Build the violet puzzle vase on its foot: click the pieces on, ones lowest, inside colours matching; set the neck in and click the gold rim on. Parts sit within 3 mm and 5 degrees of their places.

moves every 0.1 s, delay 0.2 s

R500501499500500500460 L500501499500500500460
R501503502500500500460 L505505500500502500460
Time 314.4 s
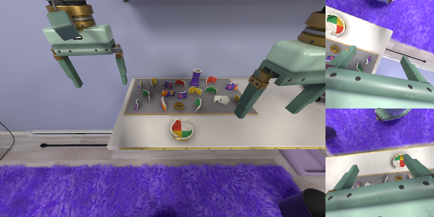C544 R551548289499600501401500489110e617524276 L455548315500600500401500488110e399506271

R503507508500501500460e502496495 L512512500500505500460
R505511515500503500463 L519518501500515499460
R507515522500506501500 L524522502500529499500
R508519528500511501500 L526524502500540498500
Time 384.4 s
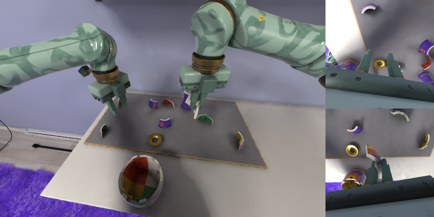C544 R520566311502600500599498517011e592530298 L456581324500600499546501589036e397535282

R447484475503454496500 L489503540506460500500
R447485476507454494500 L488503540510462501500
R447487477510455493500 L488503538513464503500
R451490479512459494500 L489502535515467506500
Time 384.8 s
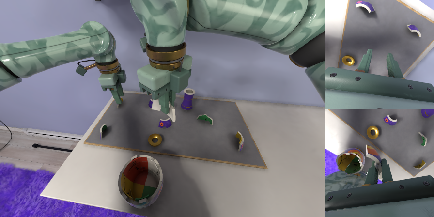C544 R497558300505600506564492576011e569519301 L451582342499600504487495599036e403533285

R455493482513463497500e458481486 L490502531515471507500
R464495487512471499500e469489489 L492501524512478507500
R475498491509480500500e479492491 L495501517509485506500
R485500494505488500500 L497501510506491505500
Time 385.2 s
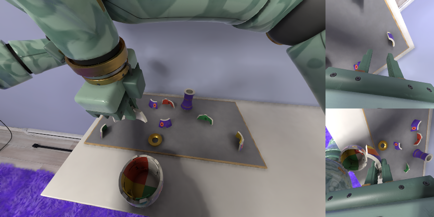C544 R477554292504596528511472595011e547508297 L445583357485597521445474579036e409531288

hold
R498500499
hold
R500501499
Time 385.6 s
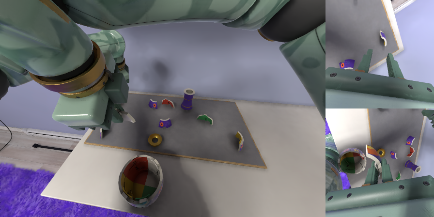C544 R471554290499594534497466594011e541506294 L444583360477594525438466571036e414531289

hold
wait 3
B500501498
R501501499 B499504492
B498508484
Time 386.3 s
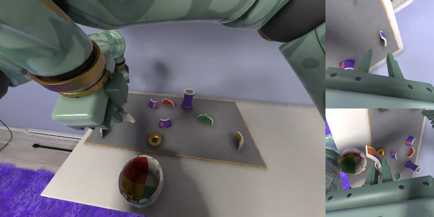C544 R471554290499594534497466594011e541506294 L444583360477594525438466571036e413531289

R500501499 B497512475
B495516466
B494521458
B494525450
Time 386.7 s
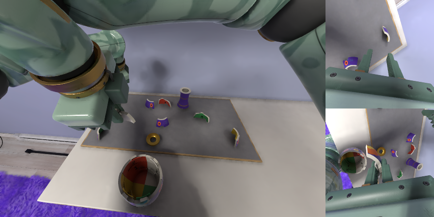C544 R471554290499594534497466594011e541506295 L444583360477594525438466571036e413531288

B494528443
B493531437
B492533432
B491536427
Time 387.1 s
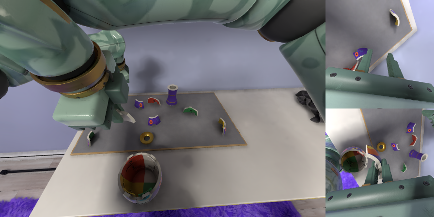C544 R471554290499594534497466594011e540506296 L444583360477594525438466571036e413531287

B491537425
B492539421
B492540420
B491540418
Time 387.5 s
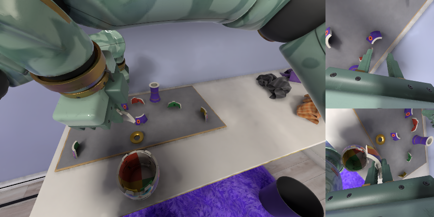C544 R471554290499594534497466594011e540506296 L444583360477594525438466571036e413531287

B491540420
B491539421
B491538423
B492536427
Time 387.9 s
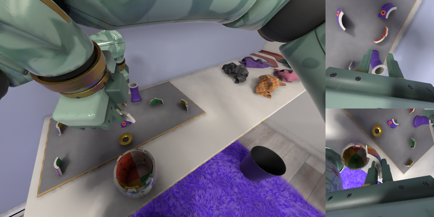C544 R471554290499594534497466594011e540506297 L444583360477594525438466571036e413531287

B493534431
B493532435
B493529442
B493526448
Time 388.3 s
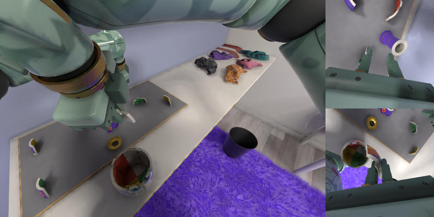C544 R471554290499594534497466594011e540506296 L444583360477594525438466571036e413531288

B494521456
B496518463
B497514471
B497510480
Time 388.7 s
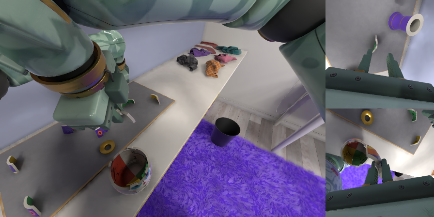C544 R471554290499594534497466594011e541506295 L444583360477594525438466571036e413531288

B498505489
hold
hold
hold
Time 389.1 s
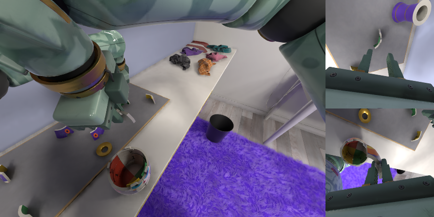C544 R471554290499594534497466594011e541506295 L444583361477594525438466571036e414531289

hold
hold
hold
R500522499500502501500 L498510502
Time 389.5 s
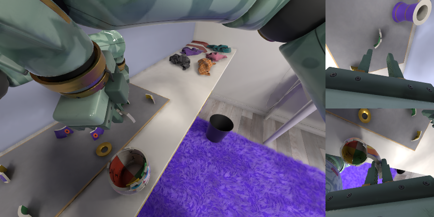C544 R471554290499594534497466594011e541506294 L444583360477594525438466571036e414531289

R500543498499503501500 L494520504
R500548498499503501500 L491533507
R500542498499503501500 L489541509500499500500
R501530497 L489542510
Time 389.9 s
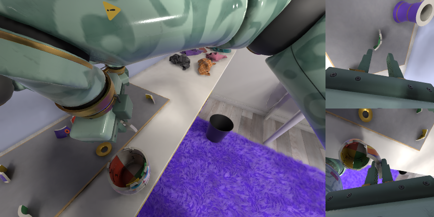C544 R471566290499594533500467594011e540511297 L443588362477594525438466571036e413533289

R501520497 L490539509501500500500
R501521497 L492534508
R500525498 L494528507
R500521498 L497519505
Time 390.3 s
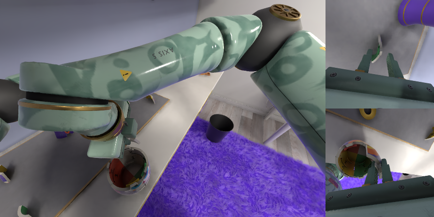C544 R471578289499594533503467594011e538520300 L438606366477594525437466570036e414544291

R501515497e500509503 L498511503
R501511497e499508502
R500509499 L500502500
R500506499
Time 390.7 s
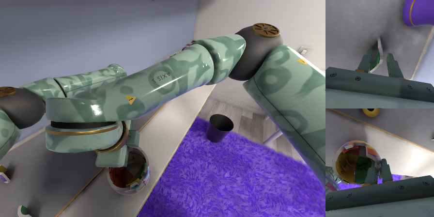C544 R471586288499594533502467594011e537525302 L436613368477594525437466570036e416550291

L500501499
hold
hold
R500506500 L500500500500500500464
R501507500
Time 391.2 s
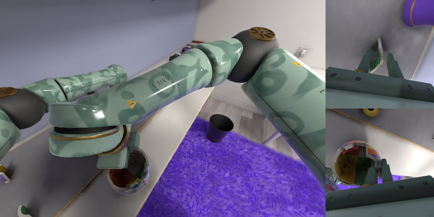C544 R471587289499594533503467594011e537527302 L436613368477594525438466570036e416550291

R501508500
R501507500
R500504500
R500502500
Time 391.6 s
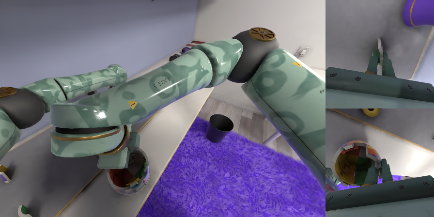C544 R471587289499594534503466594011e537527302 L436613368477594525438466570011e416550291

R500501500500500500500
hold
hold
R500501500500500500523
hold
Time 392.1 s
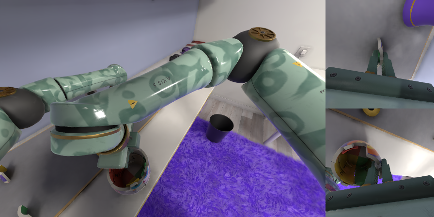C544 R471587289499594533503467594011e537527302 L436613368477594525438466570011e416550291

hold
hold
R500497498
R500489495
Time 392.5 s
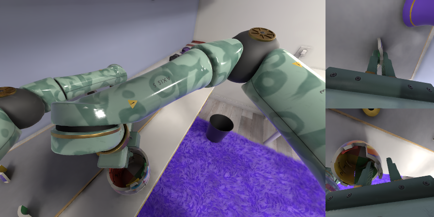C544 R471587289499594533503467594034e537527302 L436613368477594525438466570011e416550291

R501482492
R501476491
R506477497496504500500
R515483509487511500500
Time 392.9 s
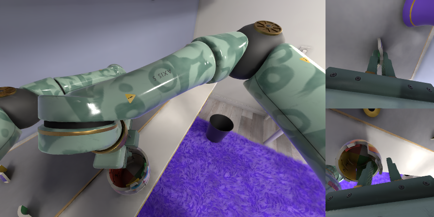C544 R472582287499594533503467594034e537523301 L436613368477594525438466570011e416550291

R522492521482521502500
R524502527483533504500
R522507528487541504496 L500497500
R521509528491544504500e528523507 L500489500
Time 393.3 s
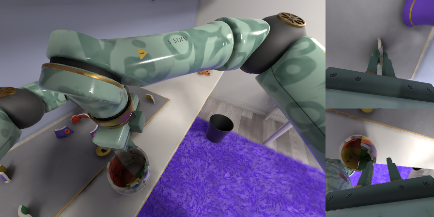C544 R477574290502598517519483597034e546523303 L436613368477594525438466570011e416550291

R521510529496545503500e526521505 L504480494497502497500
R521511531498546501500 L510473485492505493500
R520511532500546500500 L516468473487513491500e488478495
R521511531501547500500 L524467461484525490500
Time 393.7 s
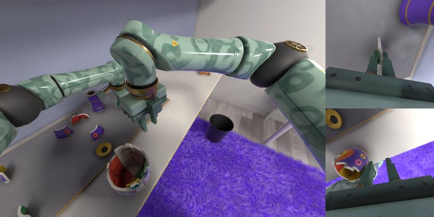C544 R487578303500600501575499566030e559533306 L437608367479595524438468572011e415547291

R521511531501547500500 L528467454484534492500
R521512532501547500500 L529470451487540496500
R521512533501547499500 L528473450491542498500
R521511533501547499500e509513499 L528475450495542500500
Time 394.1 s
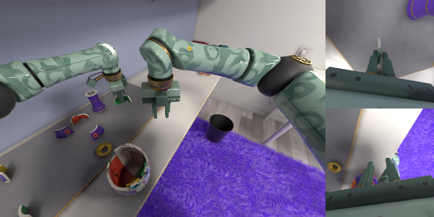C544 R496582318500600499600500499030e567540307 L446594352497600508464491593011e408540288

R521510532501547500500 L529476450498542500500
R521511532501547500500 L529478450499542500500
R521511532501547500500 L529479449499542500500
R520510532502547500500 L530480448499542500500
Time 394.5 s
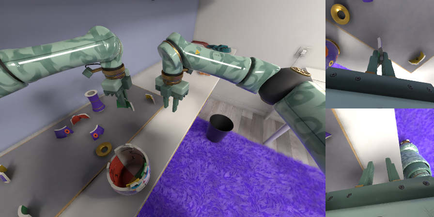C544 R506587333500600500574500433030e572546306 L459582331500600502525498597011e403535285

R520509532504546500500 L531482448500542499500
R520508533506545500500e503502499 L531483448501542498500
R521508532508543499500e502494500 L532485448502542494500
R521506532511542497500e500489501 L533487449502542488500
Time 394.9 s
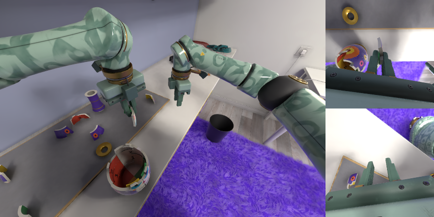C544 R515591347500600502511502401030e574551305 L472573310501600502578498563011e404531285

R520504530513540495500e496487502 L531490451502539484500
R518503527513535493500e492488502 L528493456500534483500
R515501521511527492500 L523495465499526485500
R511500515508518493500 L516498475498518489500
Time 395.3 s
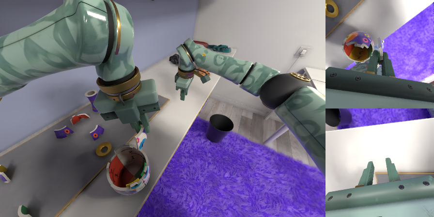C544 R524594361509599514449516415030e574548306 L486567288518598501598482506011e408536288

R506500508505510496500 L510499485498511493500
R502500503503504498500 L504500493
hold
R499500499500500500500
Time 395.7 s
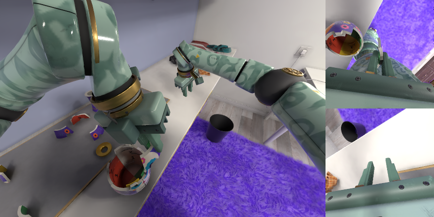C544 R530594368523595520429530437030e570547306 L493565277533594492592466479011e411545290

hold
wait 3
L501501499
R499500499
L500502499
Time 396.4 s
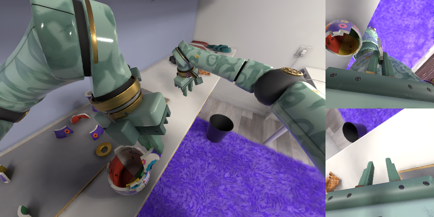C544 R530594368524595520428531438030e569546306 L493565277533594492591466478011e411545290

hold
L500501499
hold
B500497508
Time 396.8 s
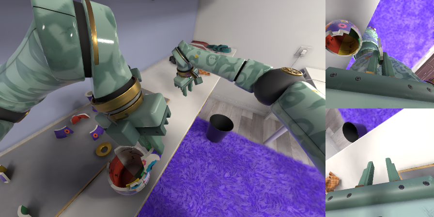C544 R529594368524595520428531438030e569546306 L494565276533594492591466478011e411546290

B502491521
B503484535
B504479548
B505474559
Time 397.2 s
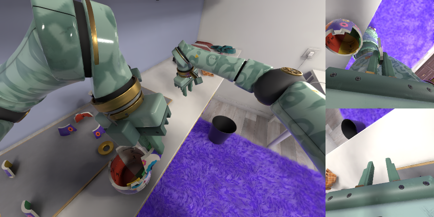C544 R530594368524595521428531438030e570546305 L494565276533594492591466478011e411546291

B506471566
B506469571
B506469571
B506471567
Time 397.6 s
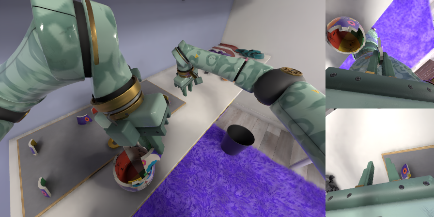C544 R529594368524595520428531438030e570546304 L494565276533594492591466478011e412546292

B506473562
B505477552
B503483539
B502489525
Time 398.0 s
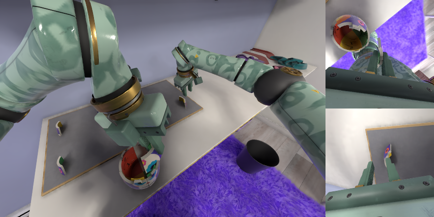C544 R529594368524595520428531438030e570546305 L494565276533594492591466478011e411546291

R500500499 B501495511
hold
hold
hold
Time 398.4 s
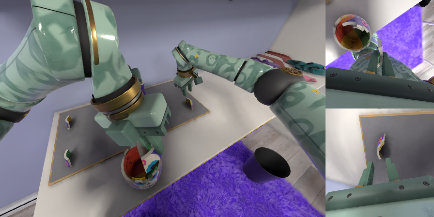C544 R530594368524595520428531438030e569546306 L494565276533594492591466478011e411546290

R504511503 L500518500501500501500
R507522506 L501533502502500502500
R508529508 L500530502
R508530508 L499520500
R507529506 L498520499
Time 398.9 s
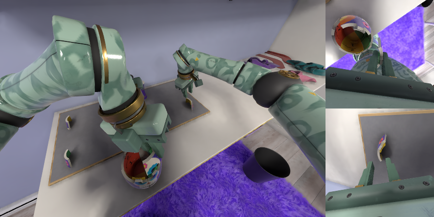C544 R531599370524595520428531438030e569549306 L494573277532595493592467478011e411551290

R507527505 L498525500
R505520504e499504500 L498522501
R503511502e500498500 L498515500
R501504500 L499511499
